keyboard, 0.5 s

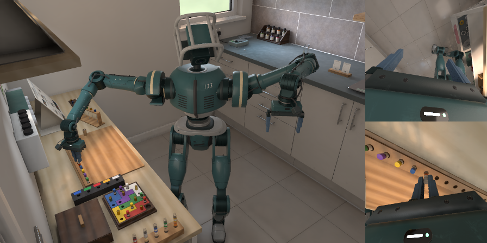R -599 942 1238, 0 100 0, -95 0 31, 12. L 382 658 1020, 0 100 0, -99 0 14, 110. Base. Camera 1013, -2 51 86, 100 4 0

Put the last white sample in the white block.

R> d69 r36 s45 x4
